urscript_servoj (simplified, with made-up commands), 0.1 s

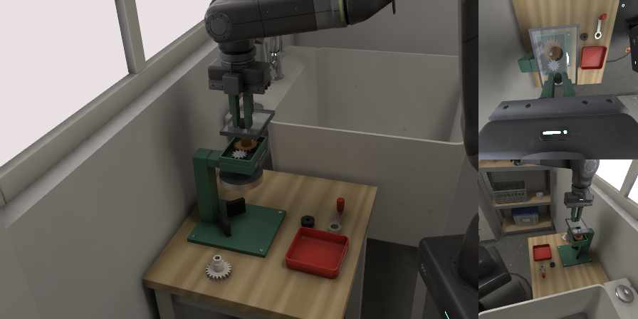R joints 18 28 71 0 81 96, 521 -218 282, 0 0 -100, -91 40 0, 14. Torso joints 344. Camera 544 700 761, -1 -85 -53, -100 5 -7
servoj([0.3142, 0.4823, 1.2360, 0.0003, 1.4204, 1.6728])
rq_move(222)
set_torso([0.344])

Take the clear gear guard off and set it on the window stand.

servoj([0.3452, 0.3994, 1.3389, 0.0002, 1.4024, 1.6416])
rq_move(255)
